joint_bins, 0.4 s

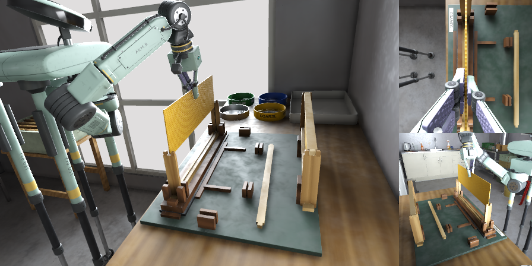R joints 67 114 -54 96 134 -106 -39, 613 -12 286, 1 28 -96, 100 -1 0, 2. Torso joints 605. Base. Camera 913 -787 514, -32 85 -41, 94 31 -10

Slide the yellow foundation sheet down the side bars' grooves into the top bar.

130 124 127 134 126 132 128 1 128 128 128 128
